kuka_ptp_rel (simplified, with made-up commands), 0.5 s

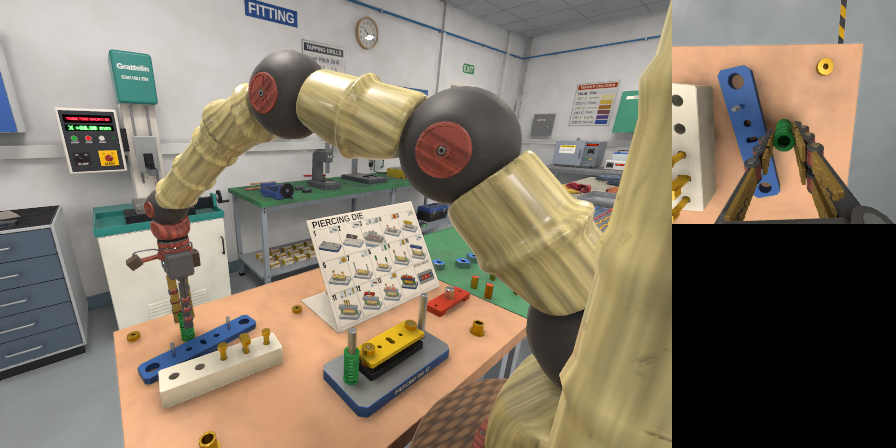R joints -27 43 21 60 0 55 108, 689 343 60, 0 0 -100, 98 17 0, 29. Torso joints 238. Base. Camera -44 337 496, 83 -47 -29, -49 -87 1

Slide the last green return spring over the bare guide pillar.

PTP_REL {A1 0.83, A2 -6.71, A3 1.05, A4 5.26, A5 0.02, A6 0.33, A7 -0.84}
GRIP(0.0)
